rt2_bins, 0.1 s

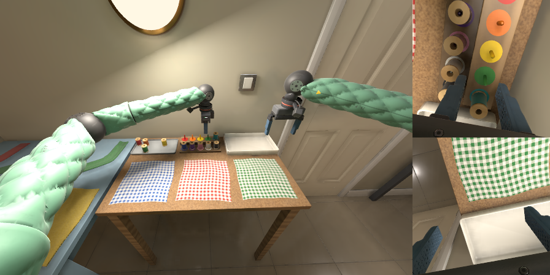R 656 -359 195, 0 0 -100, 0 100 0, 110. L 824 -29 110, 0 0 -100, 100 -1 0, 41. Base. Camera 151 -7 535, 81 -3 -58, -4 -100 0

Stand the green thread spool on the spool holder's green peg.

0 128 128 128 128 128 128 0 126 141 128 128 128 128 160 128 128 128
